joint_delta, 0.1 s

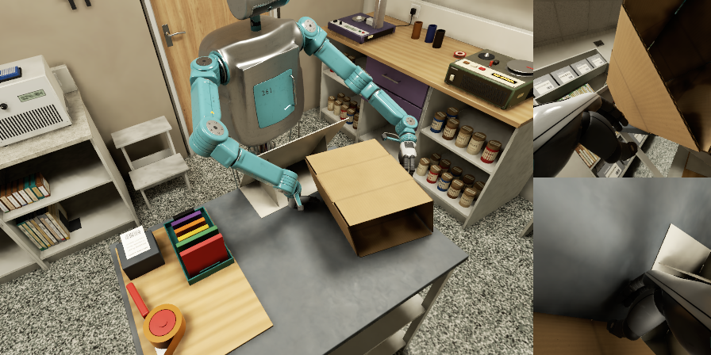R joints 84 37 -122 83 124 -40 155, 465 -137 39, 33 79 -52, -61 -24 -75, 35, tips 15 24 124, 22 70 125, 2 77 126. L joints 48 27 -50 35 143 -45 -103, 619 214 46, 36 -46 -81, -57 58 -58, 31, tips 15 -24 124, 21 -70 125, 4 -70 125. Torso joints 412. Base. Camera 1027 -753 972, -58 43 -69, 65 76 -7

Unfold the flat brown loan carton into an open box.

R515478490475532477600497t500499500i500500500m502494500 L498483511472511491504500t500500500i500500500m500500500 B500500500
